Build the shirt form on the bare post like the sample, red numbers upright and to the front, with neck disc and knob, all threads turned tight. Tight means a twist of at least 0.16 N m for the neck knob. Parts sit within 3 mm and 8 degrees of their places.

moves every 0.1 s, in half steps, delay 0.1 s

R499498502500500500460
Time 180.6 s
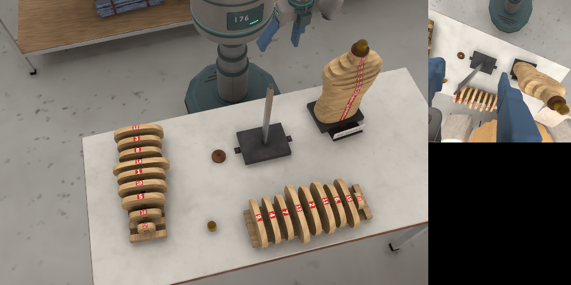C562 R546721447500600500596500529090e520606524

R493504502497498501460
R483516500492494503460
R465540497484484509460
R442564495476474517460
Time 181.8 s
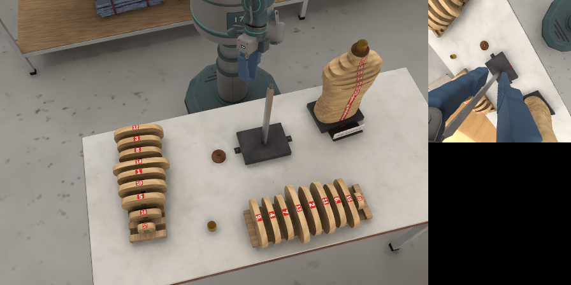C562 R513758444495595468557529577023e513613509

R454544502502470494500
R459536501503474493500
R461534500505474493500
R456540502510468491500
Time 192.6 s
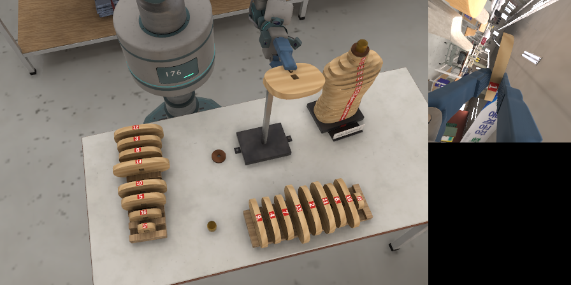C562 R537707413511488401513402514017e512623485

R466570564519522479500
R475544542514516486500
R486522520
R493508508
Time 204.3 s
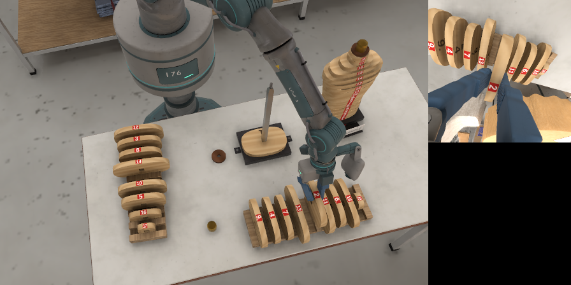C562 R563773352510596474598495520017e506656430

R500390549494520461500
R497396568489530451500
R493398579485536445500
R486402587481542445500
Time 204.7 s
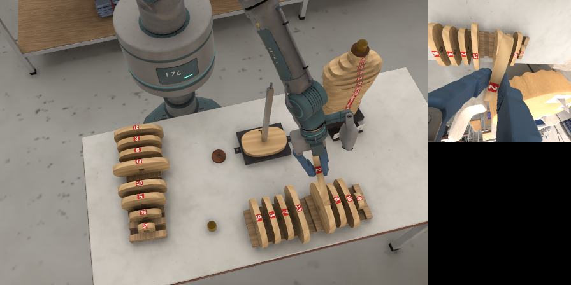C562 R563752365535586462593463504017e495631443

R478402590479548449500
R476408596478550453500
R467414596474552458500
R462422599472552461500
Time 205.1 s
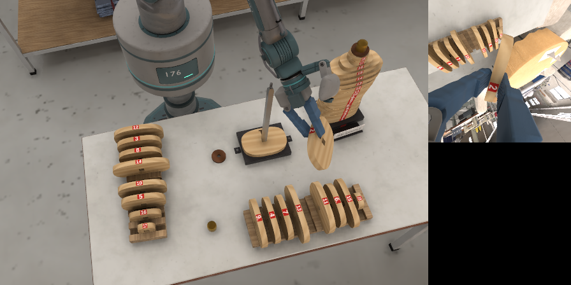C562 R558732385543562435572432483017e489615463

R456426603471550463500
R450434605471550463500
R443444607470550462500
R437460602468552462500
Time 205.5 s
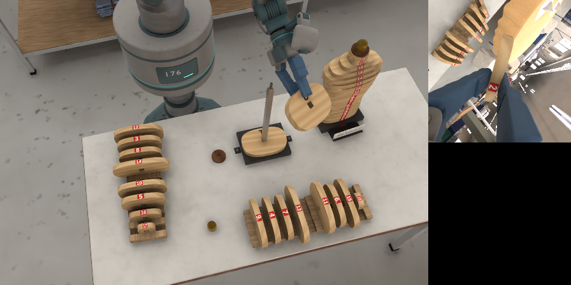C562 R548719407529537412543413478017e491610481

R431474595466550461500
R429494578464546460500
R431510557464540460500
R446520533470530467500
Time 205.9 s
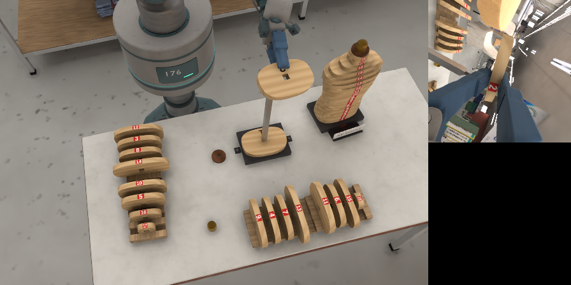C562 R534717423505509401511401491017e508619491

R464520514481520478500
R481514504490512487500
hold
hold
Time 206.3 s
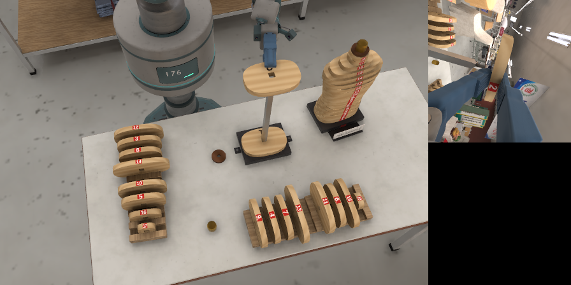C562 R529720425495500400500400500017e517627492

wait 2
R497498501
R497500501
R497500501500498500500
R498502499
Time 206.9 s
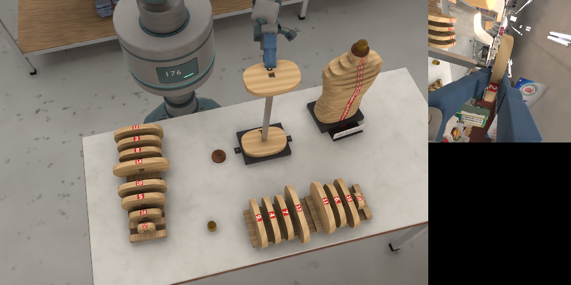C562 R529721425495500400500400500017e517627492

R498506499498496499500
R498514499498496499500
R497520501
R497524501500498500500
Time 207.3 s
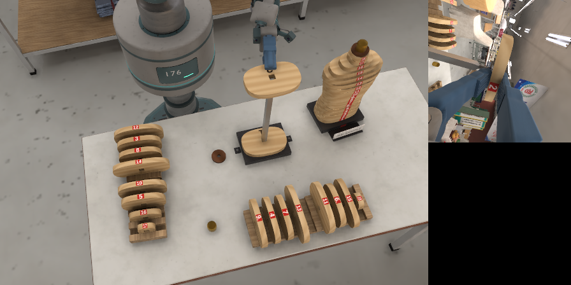C562 R529723424498500400500400500017e520630491

R499528502
R497534501
R497538501
R497550501
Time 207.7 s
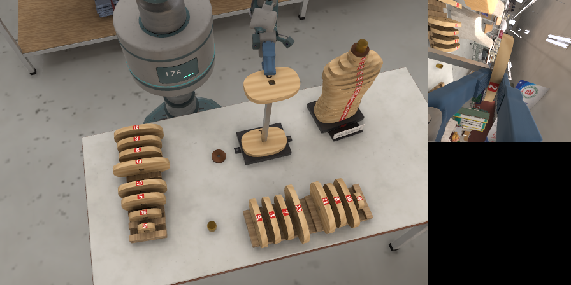C562 R529730424499500400500400500017e526637490

R497570501
R498588499
R497600501
R498606499
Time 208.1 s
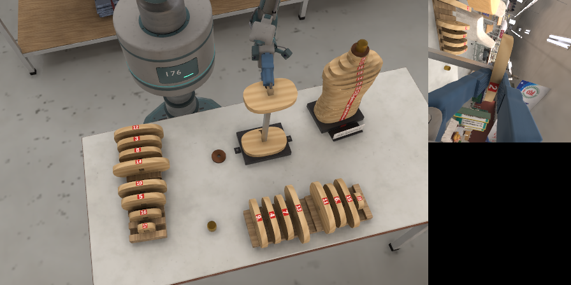C562 R529746424498499400500400501017e537655489

R497608501
R497608501
R497606501
R497606501
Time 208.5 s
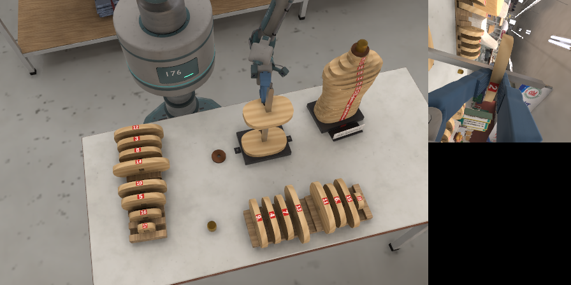C562 R529769424498499400500400501017e545680488

R497606501
R497600501
R497584501
R497564501
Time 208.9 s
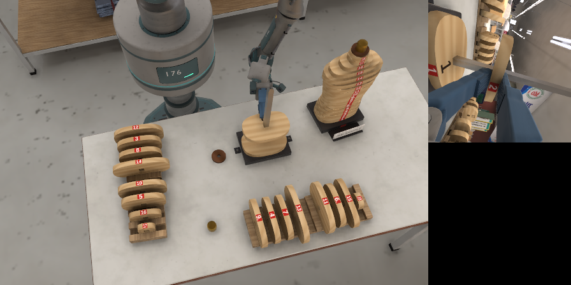C562 R529791424498499400500400501017e547701488

R497542501
R498524499
hold
R497500501
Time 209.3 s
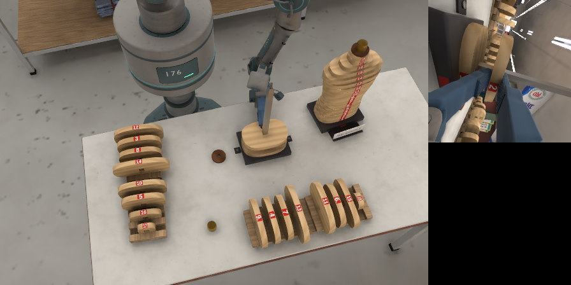C562 R529800424498500400500400500017e547707488

hold
hold
R499496502500500500510
R499496502500500500506
hold
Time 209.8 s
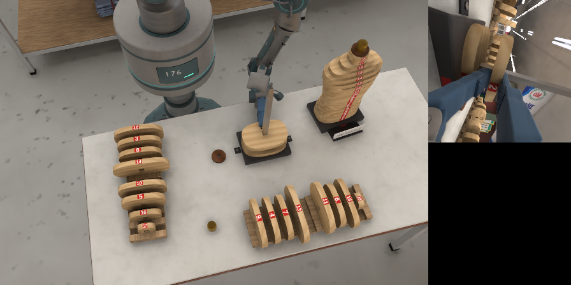C562 R529800424499500400500400500018e547707488

hold
hold
hold
hold
hold
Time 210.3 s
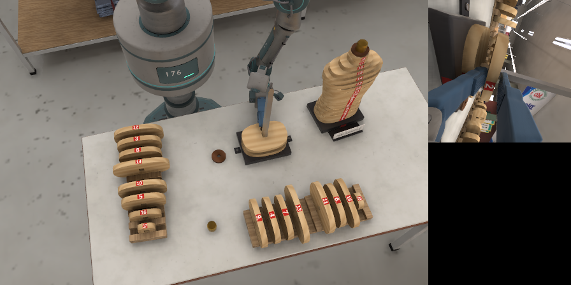C562 R529800424499501400500400499025e547707488

R497496501
hold
R499496504
R498496512
R496494526
R494494547499498502500
R484486552499490508500
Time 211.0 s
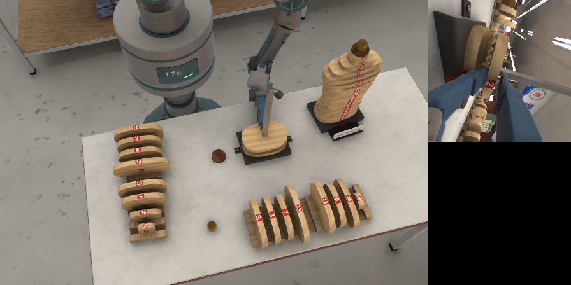C562 R529800429499500400500400500024e547707493

R466474538502476522500
R448462506507466537500
R442454462513464548500
R445454427516470551500
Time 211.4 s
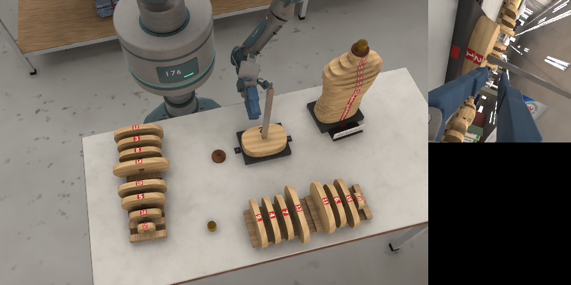C562 R521793431519507402524403497023e547703491

R458464404519478546500
R470474396519482540500
R475478394516480532500
R472482397513474528500
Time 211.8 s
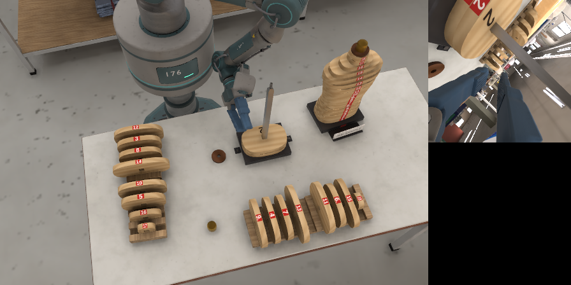C562 R514787410528528408552415491023e532686447

R466486405512470524500
R459490418510464519500
R451492434509460516500
R439494448505456515500
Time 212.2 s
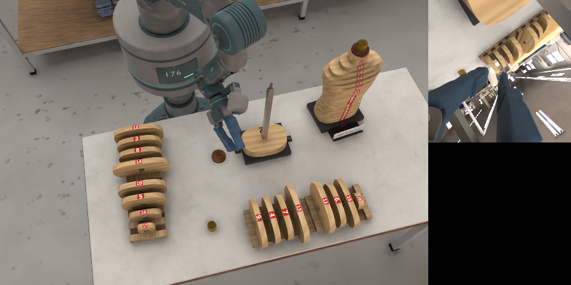C562 R505785392543539419566425499023e495672415

R430494464502452511500
R421494478498446512500
R407494492490440515500
R396494507484436519500
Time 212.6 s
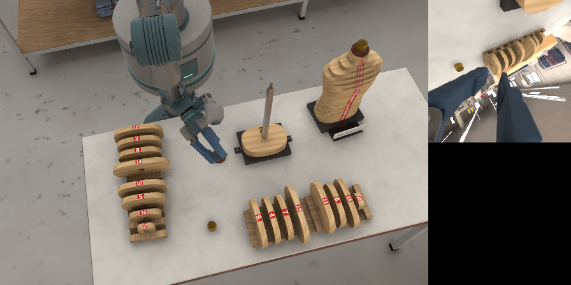C562 R489784387565543437570433526023e448665405

R392498518481434527500
R395500526479434533500
R400502530478434539500
R405504534480438541500
